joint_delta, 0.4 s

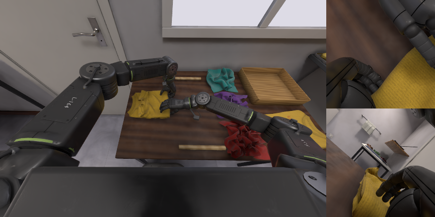R joints 45 45 -73 101 123 -34 -76, 424 -16 787, 1 53 -85, 3 85 53, 43, tips 12 11 104, 18 67 105, 4 66 105, -11 67 102, -23 69 92. L joints 82 3 -102 59 92 -71 -33, 542 -12 788, -2 53 -85, -2 85 53, 42, tips 13 -13 104, 18 -66 105, 3 -67 105, -10 -67 102, -23 -68 92. Torso joints 654. Base. Head 0 58. Camera 123 -1 1310, 53 0 -85, 0 -100 0

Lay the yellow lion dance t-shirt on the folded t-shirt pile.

R500496499499498503503496t500503500i500497500m500498500r500497500l500497500 L500503501502500499499497t500497500i500502500m500502500r500503500l500501500 B500500500 E500500
